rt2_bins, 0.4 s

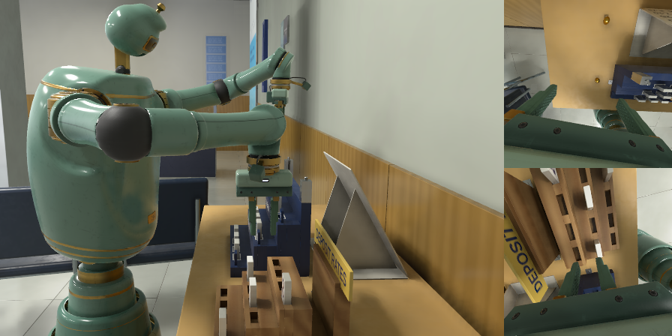R 488 -257 159, 0 1 -100, -98 -18 0, 30. L 477 352 322, 0 0 -100, 0 -100 0, 110. Base. Camera 580 -1152 441, -13 98 -17, 99 13 1

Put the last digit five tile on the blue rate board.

0 124 56 107 128 128 128 186 128 128 128 128 128 128 0 128 128 128
